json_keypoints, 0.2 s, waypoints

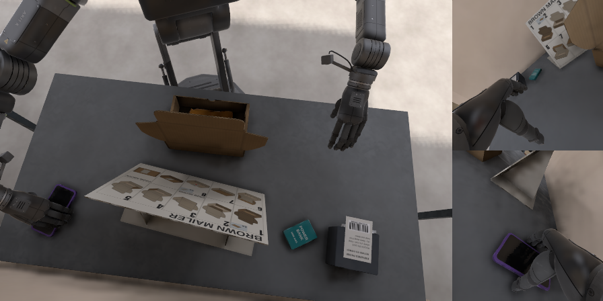R 438 -580 794, 1 2 -100, 63 78 2, 92, tips 15 -7 124, 21 100 125, 4 100 125, -13 101 122, -27 99 105. L 481 298 912, 22 -13 -97, -84 49 -26, 96, tips 15 12 123, 21 -106 124, 4 -106 126, -13 -107 122, -28 -105 102. Base. Camera 673 -103 1655, -28 10 -95, 29 96 1
{"right": {"points": [436.7, -582.3, 913.5, 402.9, -624.1, 792.5, 473.1, -536.8, 794.6], "thumb": [15.2, -7.0, 124.3], "index": [21.3, 100.0, 125.5], "middle": [3.8, 100.2, 125.3], "ring": [-12.8, 101.2, 122.0], "little": [-27.2, 98.9, 105.1]}, "left": {"points": [454.3, 313.7, 1027.9, 432.7, 326.3, 897.0, 529.6, 270.0, 927.0], "thumb": [14.7, 11.8, 123.1], "index": [21.3, -105.8, 124.2], "middle": [4.2, -106.4, 125.6], "ring": [-12.9, -106.6, 121.8], "little": [-28.4, -104.5, 102.2]}, "base": [0.0, 0.0, 0.000]}

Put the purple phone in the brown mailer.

{"right": {"points": [436.6, -582.3, 912.5, 403.8, -622.8, 791.6, 471.6, -538.4, 793.5], "thumb": [15.2, -4.0, 124.3], "index": [21.3, 97.0, 125.5], "middle": [3.8, 97.2, 125.3], "ring": [-12.8, 99.2, 122.0], "little": [-28.2, 95.9, 106.2]}, "left": {"points": [454.1, 313.4, 1027.9, 432.6, 326.1, 897.0, 529.5, 269.7, 927.0], "thumb": [14.8, 12.0, 123.4], "index": [21.3, -105.4, 124.7], "ring": [-12.8, -106.8, 121.7], "little": [-28.4, -104.7, 102.2]}}
